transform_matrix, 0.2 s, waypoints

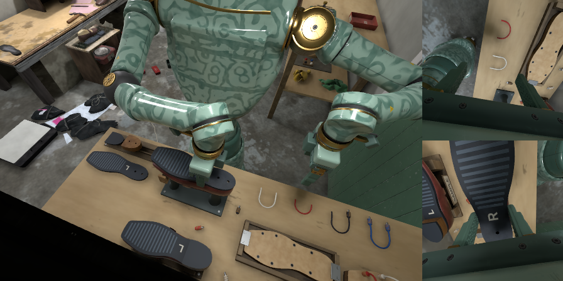R 443 79 991, 1 -5 -100, -100 -2 -1, 53. L 336 339 1006, 0 0 -100, 100 -2 0, 88. Base. Camera 686 163 1498, -56 -16 -81, -32 95 3
right matrix: 0.023 -1.000 0.010 0.443 -0.999 -0.023 -0.047 0.079 0.047 -0.009 -0.999 0.991; gripper: 0.053
left matrix: 0.016 1.000 0.001 0.336 1.000 -0.016 -0.001 0.339 -0.001 0.001 -1.000 1.006; gripper: 0.088
base: 0.000 0.000 0.000

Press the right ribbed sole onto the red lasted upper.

right matrix: 0.031 -0.999 0.015 0.442 -0.998 -0.032 -0.055 0.078 0.055 -0.013 -0.998 0.988; gripper: 0.043
